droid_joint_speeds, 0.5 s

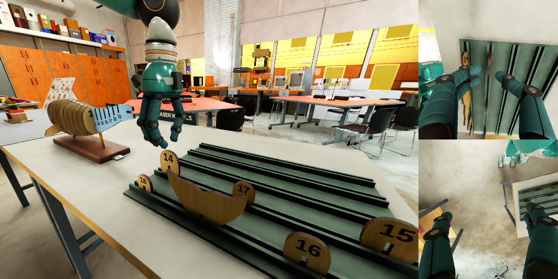R joints 19 147 19 88 -30 109 111, 291 -329 1333, 0 0 -100, 0 100 0, 126, tips 0 -75 146, 12 74 147, -12 74 147. L joints 121 94 -121 123 -78 67 55, 359 344 951, -4 -1 -100, 98 20 -4, 25, tips 0 21 145, 12 -20 147, -12 -21 147. Torso joints 472. Base. Head 41 20. Camera 178 61 1064, 71 62 -34, 66 -75 0

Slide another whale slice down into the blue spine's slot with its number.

[0.00, 0.00, 0.00, 0.00, 0.00, 0.00, 0.00, 0.00, 0.000, 0.000, 0.000, 0.000, 0.000, 0.000, 0.000, 0.000, 0.000, -0.12, -0.04, -0.03, 0.01, -0.12, -0.15, 0.03, 0.95, 0.000, -0.011, 0.000, 0.000, 0.012, 0.000, 0.000, 0.010, 0.000, 0.000, 0.000, 0.000, 0.000, 0.00, 0.00]
